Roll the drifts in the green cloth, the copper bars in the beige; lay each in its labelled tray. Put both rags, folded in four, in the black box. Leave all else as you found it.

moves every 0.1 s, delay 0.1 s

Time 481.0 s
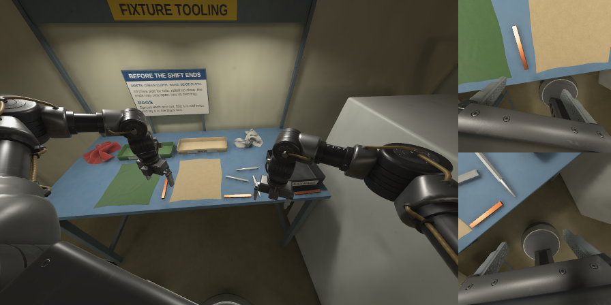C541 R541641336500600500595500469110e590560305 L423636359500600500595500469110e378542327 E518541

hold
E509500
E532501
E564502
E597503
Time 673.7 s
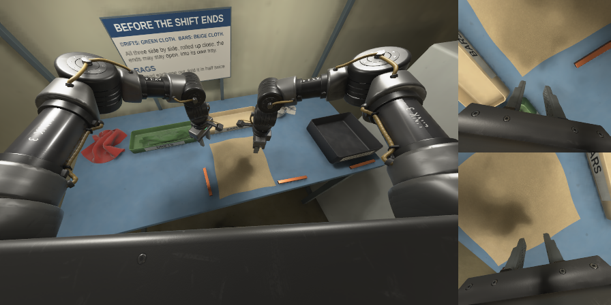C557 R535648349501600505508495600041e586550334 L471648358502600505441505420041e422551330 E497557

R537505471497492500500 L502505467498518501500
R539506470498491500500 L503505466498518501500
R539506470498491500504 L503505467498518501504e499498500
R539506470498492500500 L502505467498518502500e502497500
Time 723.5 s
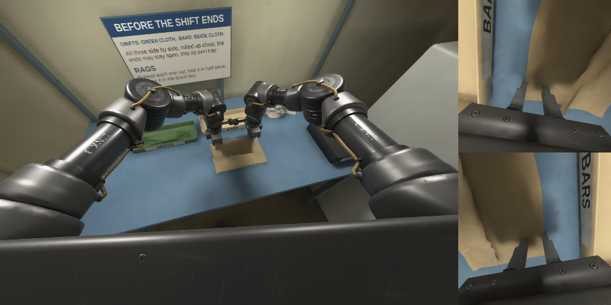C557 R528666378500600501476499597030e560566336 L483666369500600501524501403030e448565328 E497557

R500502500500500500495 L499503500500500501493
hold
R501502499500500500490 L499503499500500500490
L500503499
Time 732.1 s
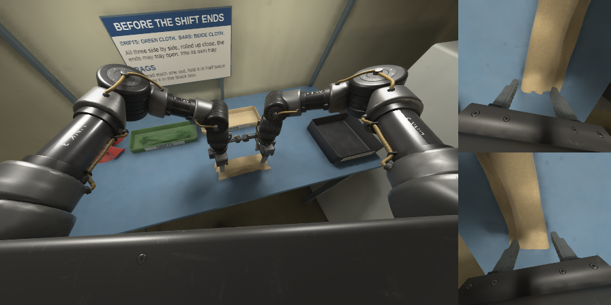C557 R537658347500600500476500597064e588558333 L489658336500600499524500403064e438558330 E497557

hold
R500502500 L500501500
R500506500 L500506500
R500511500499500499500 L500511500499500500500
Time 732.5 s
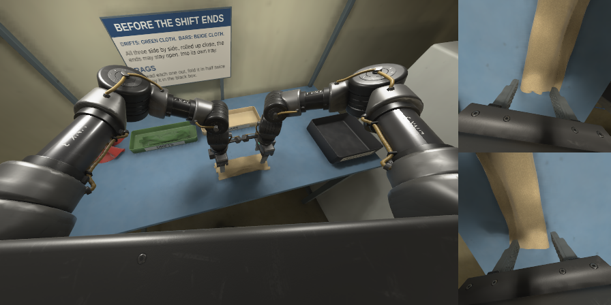C557 R537658347500600500476499597064e588559334 L490658336500600500524500403064e438558330 E497557

R499514500 L500514500
R499514500 L499513500
R500510501 L499510500
R500506500 L500506500500500499500
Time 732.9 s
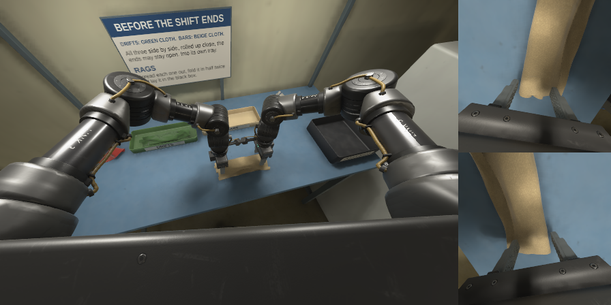C557 R536663348501600499476501597064e586563334 L489663336500600499524499403064e439562329 E497557

R500505499 L501505500
R500505500 L500505500
R500505500 L500505500
R500505500 L500505500
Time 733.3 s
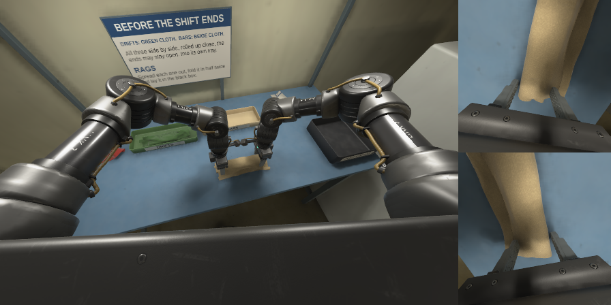C557 R536666348501600500476501597064e585564334 L489666337501600499524499403064e438564329 E497557

hold
hold
hold
R499501500500500500493 L500501500500500500493
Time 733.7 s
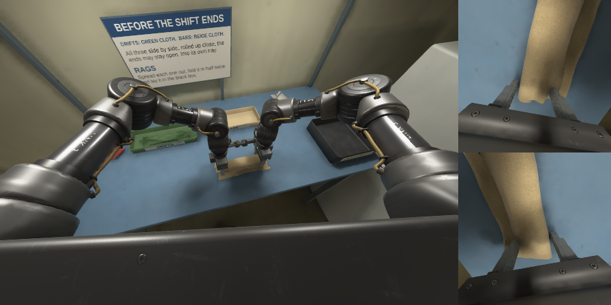C557 R536666348501600499476501597064e585564334 L490666337501600499524499403064e438564329 E497557

hold
hold
hold
hold
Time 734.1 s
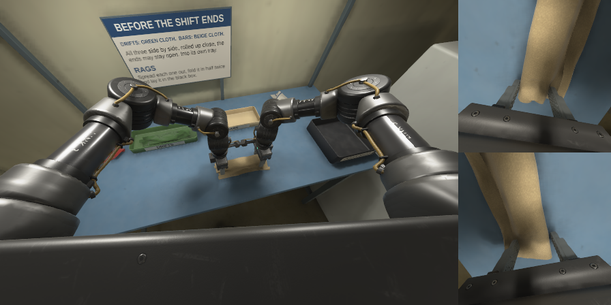C557 R536666348501600499476501597064e585564334 L490666336501600499524499403057e438564329 E497557

hold
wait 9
L500501500500500500497
L500501500500500500509
hold
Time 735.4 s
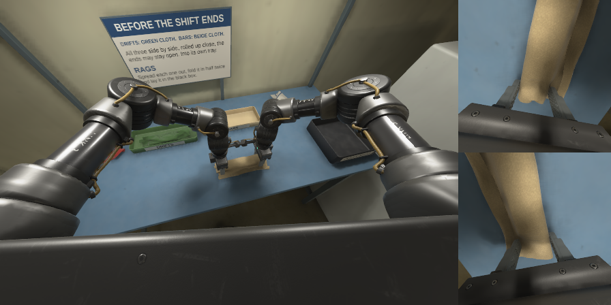C557 R536666348501600499476501597057e585564334 L490666336501600499524499403054e438564329 E497557

hold
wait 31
R500501500500500500490 L500501500500500500490
R499501500500500500490 L500501500500500500490
R499501501500500500490 L500501500500500500490
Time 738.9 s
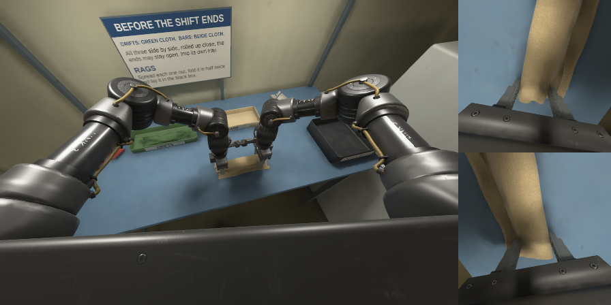C557 R536666348501600499476501597047e585564334 L490666336501600498524498403046e438564329 E497557

L500501500500500500503
hold
hold
R500501500500500500494 L500501500501500500490
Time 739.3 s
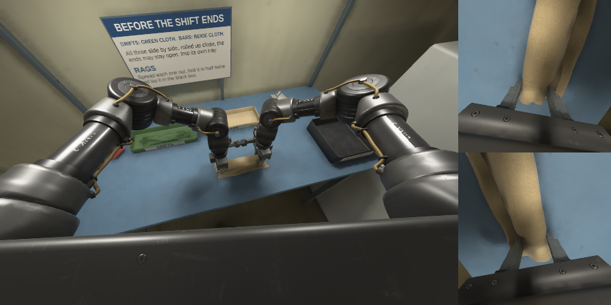C557 R536666348501600499476501597047e585565334 L490666336501600498524498403049e439564329 E497557

L501501500501500500490
L501501500500500500490
hold
L500501501500500500503
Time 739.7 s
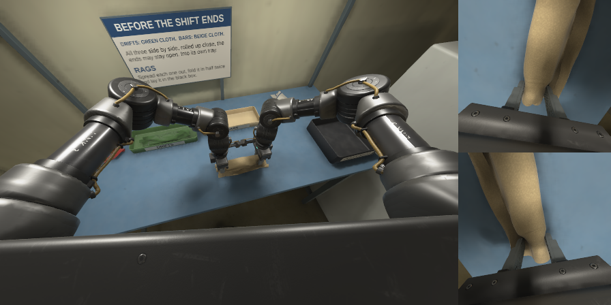C557 R536666348501600499476501597041e584565334 L490666336501600499524499403039e439564329 E497557

hold
R499502500501500500492 L500501500500500500495
hold
hold
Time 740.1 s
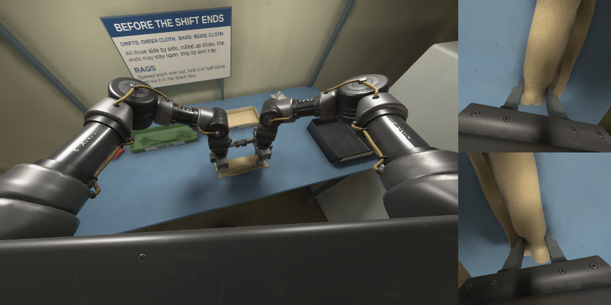C557 R536666348501600499476501597033e584565334 L490666336501600499524498403034e439564329 E497557

hold
R500502500500500501493 L500501501500500500492
R499502500
hold
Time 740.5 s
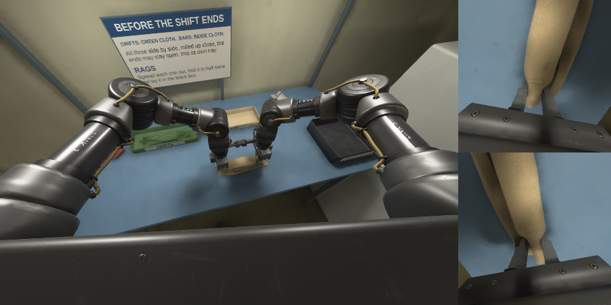C557 R536666348500600499476501597027e585565334 L490666337501600499524498403027e439564329 E497557

L500501500
R500502500500500500493 L500501500501500500493
hold
R499502501
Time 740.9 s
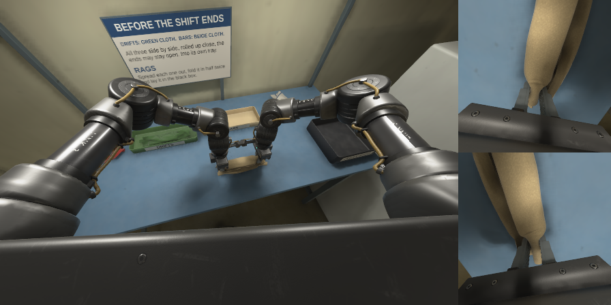C557 R536666348500600499476501597020e585565334 L490666336501600499524499403020e439564329 E497557

hold
hold
R500502500500500500492 L500501501500500500493
hold
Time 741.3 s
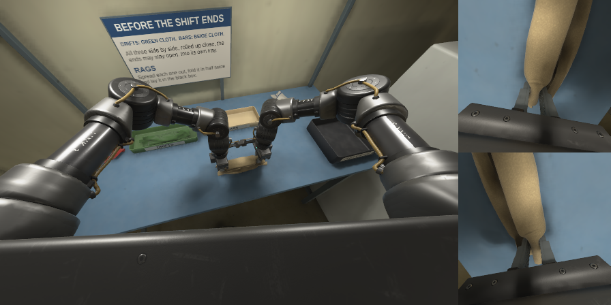C557 R535666348500600499476501597013e585565334 L490666337501600499524499403013e439564329 E497557

hold
hold
R500502500501500500495 L500501500500500501495
L501501500
R500502501
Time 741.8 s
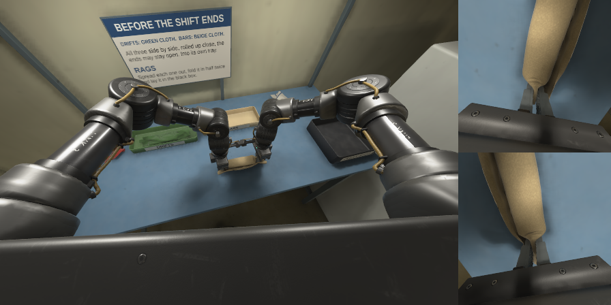C557 R535666348500600500476500597007e585565334 L490666337500600499524499403008e440564329 E497557

hold
hold
R500502500
hold
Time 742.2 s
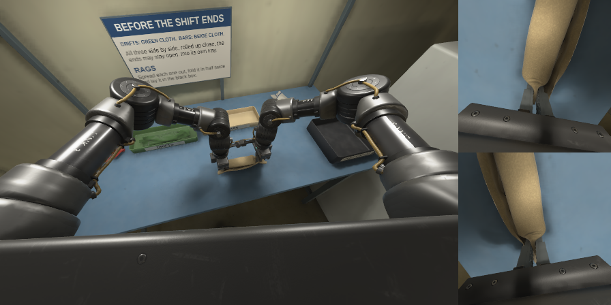C557 R535666348500600500476500597007e584565334 L490666337500600499524499403008e440564329 E497557

hold
hold
hold
hold
R500502500
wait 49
R500498500 L500498500
R500495500 L500494500
R500492500 L500492500
R500491500 L500491500
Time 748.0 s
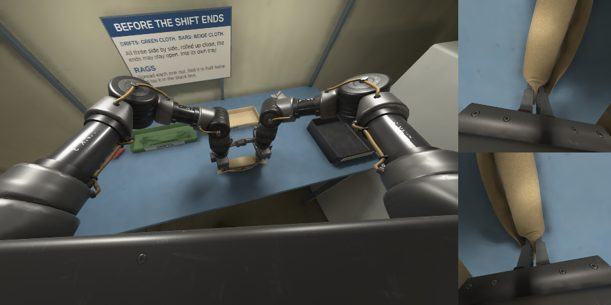C557 R535664347500600500476500597006e585563333 L490664336500600499524499403008e439563329 E497557

R500491500 L500491500
R500491500 L500490500
R500491500500500500495 L500491500
R500491500 L500491500501500500500
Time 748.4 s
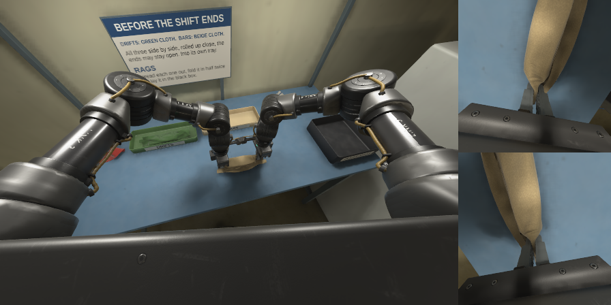C557 R535661348500600500476500597006e585561334 L490660337500600499524499403007e439560330 E497557

R500494500
hold
R500499499 L499500500
hold
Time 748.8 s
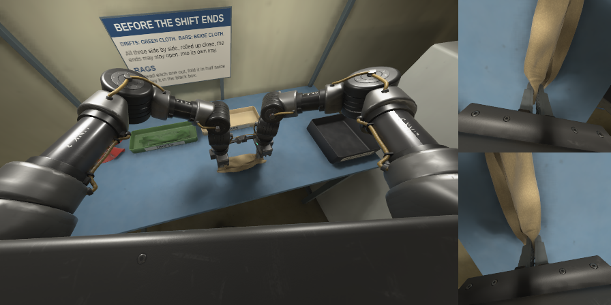C557 R535659348500600500476500597004e586560334 L490659337500600500524500403007e438559330 E497557

hold
hold
hold
hold
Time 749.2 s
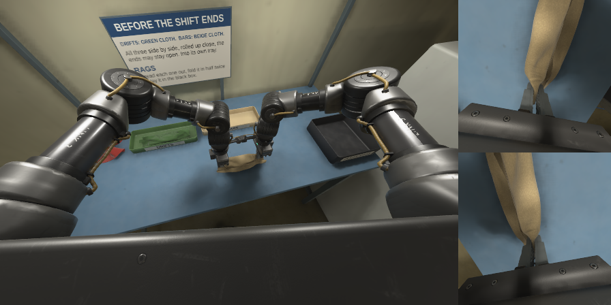C557 R535659348500600500476500597004e586560334 L490659337500600500524500403007e438559330 E497557

hold
hold
B505500500
B517500500
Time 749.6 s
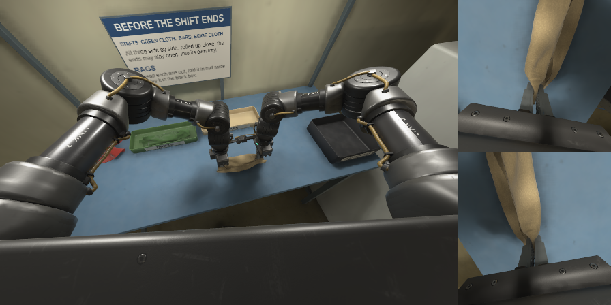C557 R535659348500600500476500597004e586560334 L490659337500600500524500403007e438559330 E497557

B532500500
L500502504 B544500501
B551500502
B552500502
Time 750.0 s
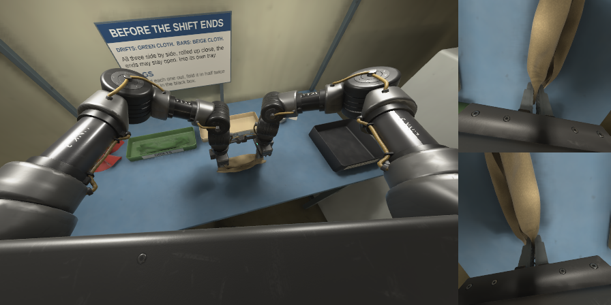C557 R535659348500600500476500597004e586560334 L490659337500600500524500403007e438559330 E497557

B546500501
R500497496501500500500 B537500500
B522500500
hold
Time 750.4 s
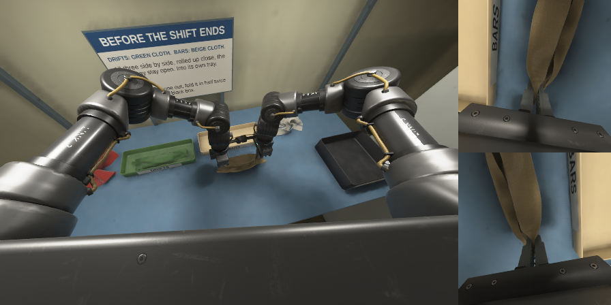C557 R535659347500600500476500597004e586560332 L490659336500600500524500403007e438559328 E497557

hold
hold
hold
hold
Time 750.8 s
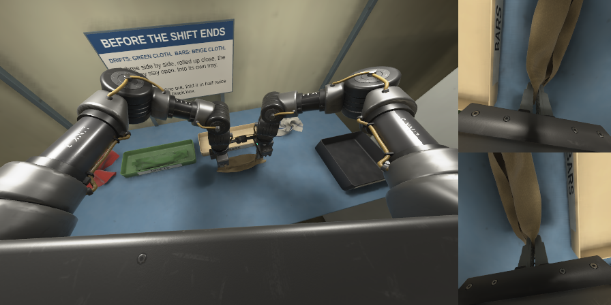C557 R535659348500600501476499597004e586560335 L490659337500600500524500403007e438559331 E497557

hold
hold
hold
hold
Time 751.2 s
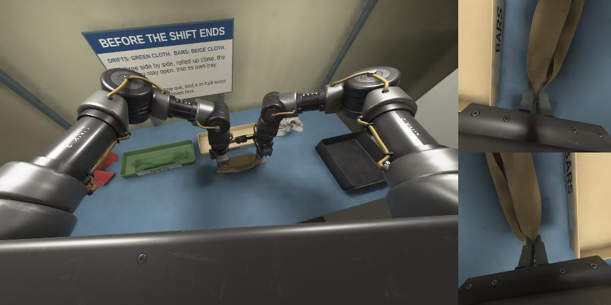C557 R535659348500600500476500597004e586560334 L490659337500600500524500403007e438559330 E497557

hold
hold
hold
R499494500501500500500 L499495500501500500500
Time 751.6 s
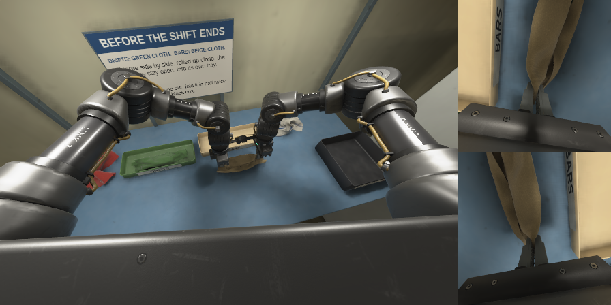C557 R535659347500600500476500597004e586560334 L490659336500600500524500403007e438559329 E497557

R497489501503500501500 L498489501503500500500
R497487502503500501500 L497487502504500501500
R497487503503500501500 L497487502503500501500
R497487503503500501500 L497487503503500501500
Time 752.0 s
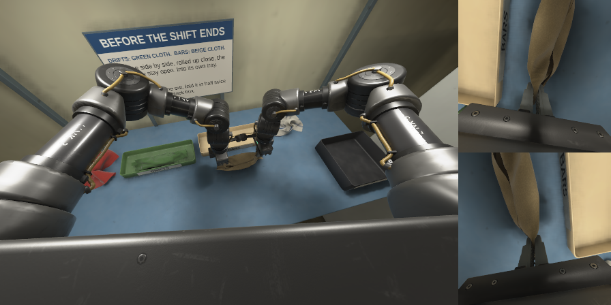C557 R534654349499600504476496597004e587557334 L489654338499600504523504403007e438556330 E497557

R497487503503500501500 L497488503503499501500
R496488504503500501500 L497488505503499501500
R496488507503500501500 L496489507503500501500
R495488509503500500500 L495489508503500500500
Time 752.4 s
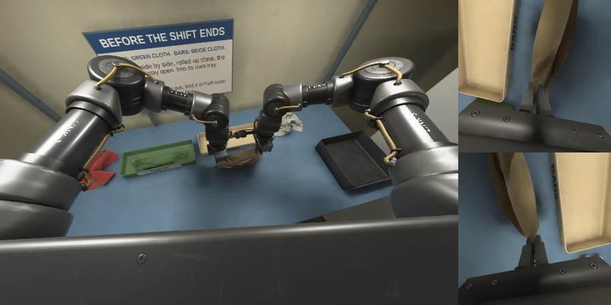C557 R532649351498600509476491597004e587554334 L488649340497600509524509403007e437552330 E497557

R495488509503500500500 L495489509503500500500
R495489508503500501500 L495489509503500501500
R497490508503500501500 L496490508503500501500
R499493505 L498493504
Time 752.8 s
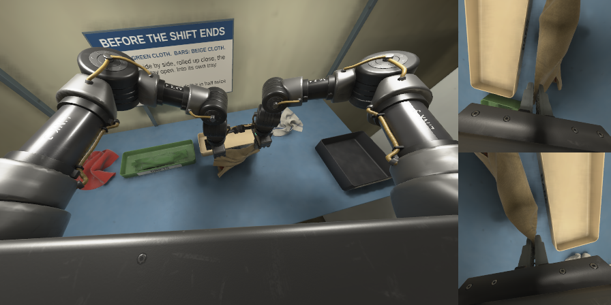C557 R530645355497599513476487596004e587551334 L486645344497599513524513404007e435548330 E497557

R500497501501500500500
hold
R500500500
hold
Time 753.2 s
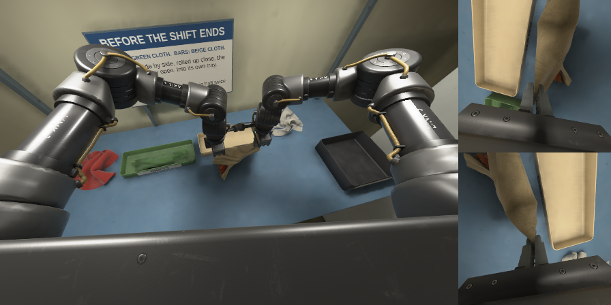C557 R530644355497599514476486596004e586551334 L486644344497599513524514404007e435548330 E497557

hold
hold
hold
hold
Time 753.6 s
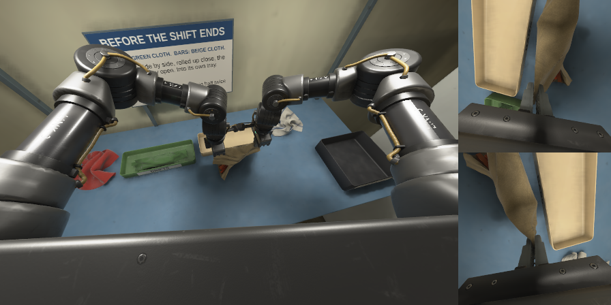C557 R530644355497599513476486596004e586551334 L486644344497599513524514404007e435548330 E497557

hold
hold
hold
hold
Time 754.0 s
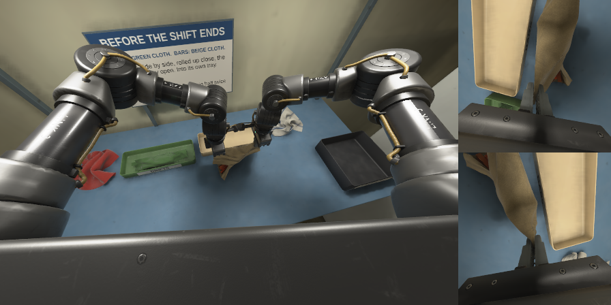C557 R530644355497599513476486596004e586551334 L486644344497599513524514404007e435548330 E497557

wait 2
R501504497 L500502499
R501508494499500500500 L501504498499500500500
R502510492498500500500 L501505498498500500500
R502509493498500499500 L501505498498500499500
R502510493498500499500 L501505497498500499500
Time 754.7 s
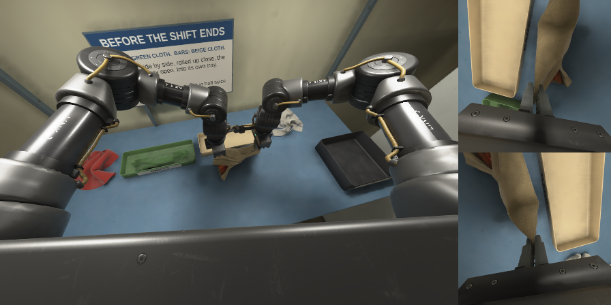C557 R531648353497599512476488596004e586554334 L486646343497599512524512404007e435550330 E497557

R501510493 L500505497
R501510493499500500500 L500505497498500500500
R502509493498500500500 L501506497498500500500
R502510492 L502506498498500499500
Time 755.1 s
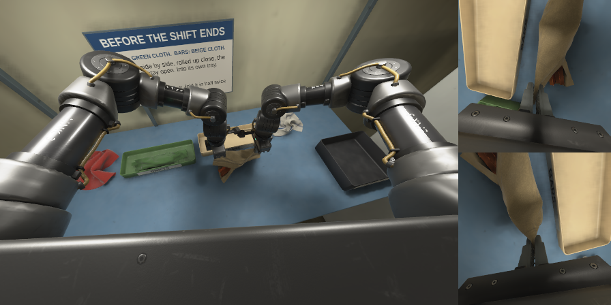C557 R531652350498600509476490597004e587557334 L487648342497600509524509403007e435552330 E497557

R501510493498500499500e498505500 L501505498498500499500
R500510494498500499500e495503501 L501505498
R500508495 L501505498499500500500
R501508496499500500500 L501505498498500500500
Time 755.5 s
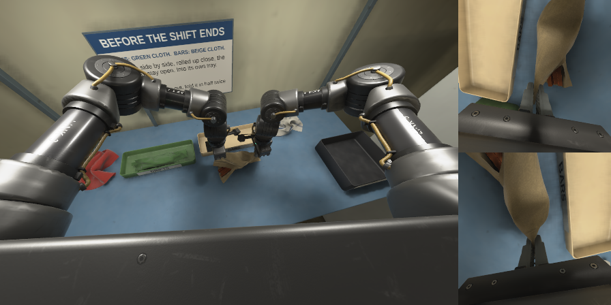C557 R532656347499600506476493597004e586558334 L487650342498600507524507403007e436553330 E497557

R501508496498500500500 L502505498
R501508496 L502505498499500499500e501502500
R501508495498500500500 L502505498499500499500e502501500
R500508495 L501505498498500500500
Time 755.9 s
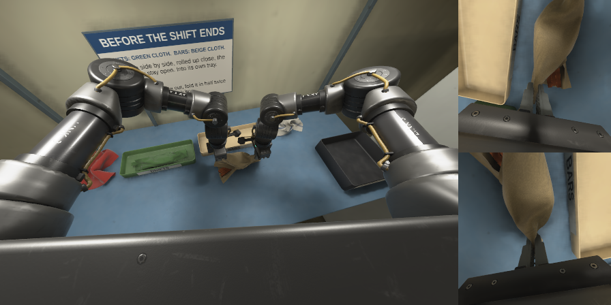C557 R532659346499600504476496597004e585561334 L488652341499600504524504403006e436554330 E497557

R500508496499500499500 L502505498498500500495
R501508496499500499500 L502505498
R501508496498500500500 L501505499499500499500
R501508495498500500500 L501505499498500499500
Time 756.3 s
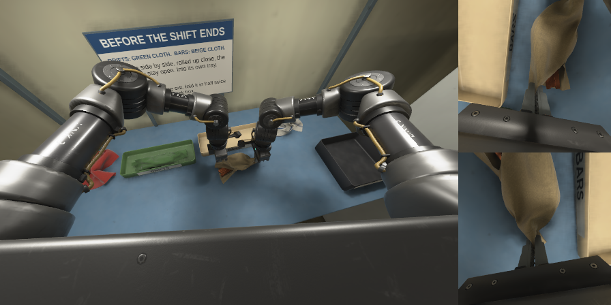C557 R533662344500600502476498597004e585563334 L489655340499600502524502403002e437556330 E497557

R501508495 L501505498
hold
hold
hold
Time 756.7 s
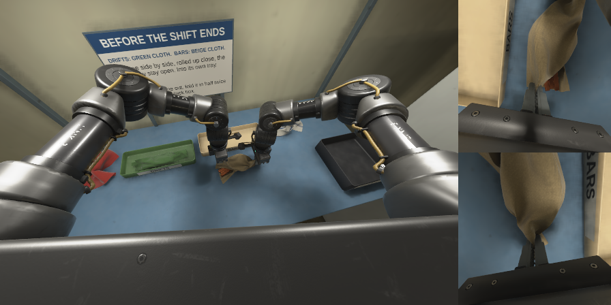C557 R533665343500600501476499597004e585565334 L489656340500600501524501403002e437557330 E497557

hold
R500503500499500499510
R500502500499500499506
R500502499
hold
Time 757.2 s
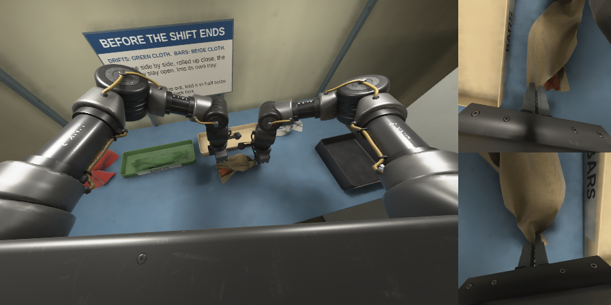C557 R533665343500600500476500597012e584565334 L489656340500600501524501403002e437557330 E497557

R500501500500500500510
hold
hold
hold
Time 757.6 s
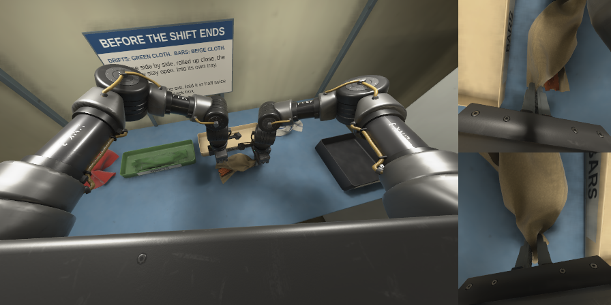C557 R533665342500600500476500597020e584565334 L489656340500600501524501403002e437557330 E497557

R500500500500500500510
hold
R500499500
hold
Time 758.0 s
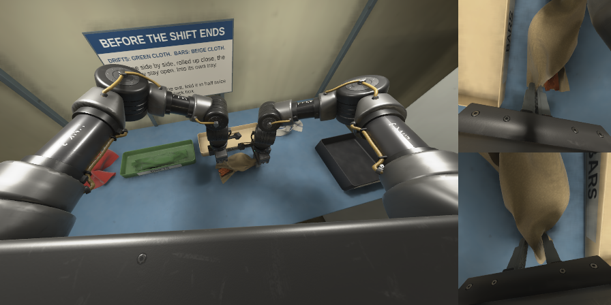C557 R533665342500600500476500597030e584565334 L489656340500600501524501403002e437557330 E497557

R501496500
R502490500
R503485501
R504483501
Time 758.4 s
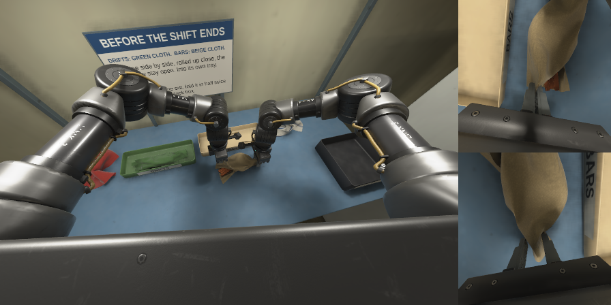C557 R533662342500600500476500597030e586562334 L489656340500600501524501403002e437557330 E497557

R504483501
R504483501
R503487500
R501494500
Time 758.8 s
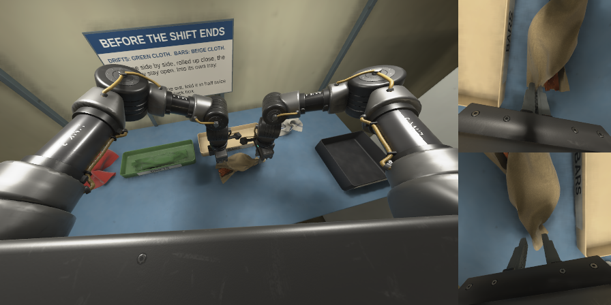C557 R535655343500600500476500597030e588558334 L489656340500600501524501403002e437557330 E497557

hold
hold
hold
L498497503
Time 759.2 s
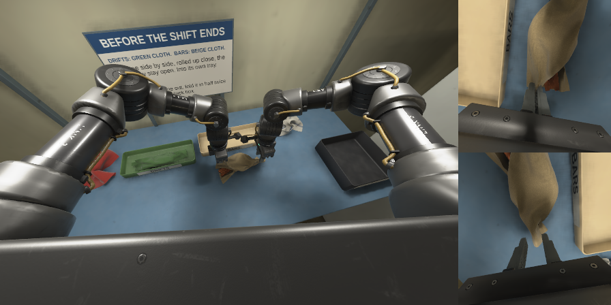C557 R535654343500600500476500597030e588557334 L489656340500600501524501403002e437557330 E497557

L495493507
L494491509
L494493508
L494493508
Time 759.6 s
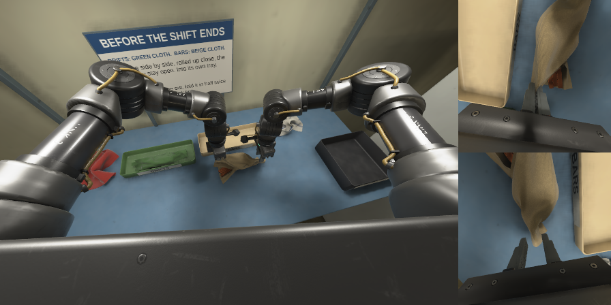C557 R535654343500600500476500597030e588557334 L487653343500600500524501403002e435555330 E497557

L494493509
L493498508
L492504507
L491507506
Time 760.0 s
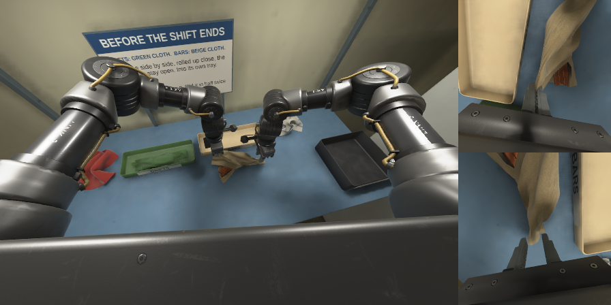C557 R535654343500600500476500597030e588557334 L484652346500600500524501403002e433554330 E497557

L492507507
L492507507
L492506506
L495504504500500500500
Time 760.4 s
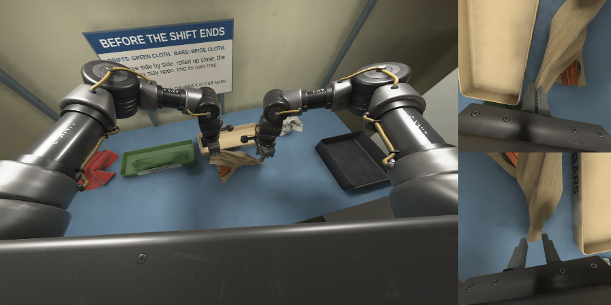C557 R535654343500600500476500597030e588557334 L481655349500600500524500403002e431556330 E497557

hold
hold
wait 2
R499503500500500500495 L498504499500505500500
R499505500500500500489 L496508499500510500500
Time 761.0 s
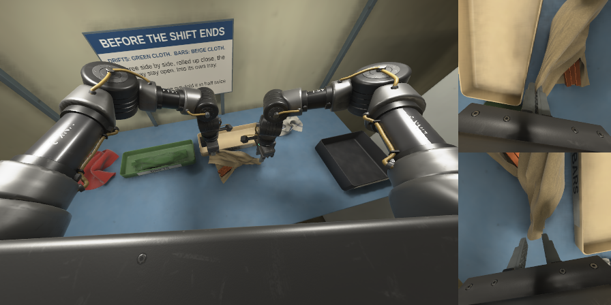C557 R535654343500600500476500597030e588558334 L480655350500600500524500403002e431556330 E497557

R498506501 L494510499500512500500
R498506501500500500484 L494510499500512500500
R498507501 L495510499500512500500
R499506501500500500496 L495510499500511500500e500501500
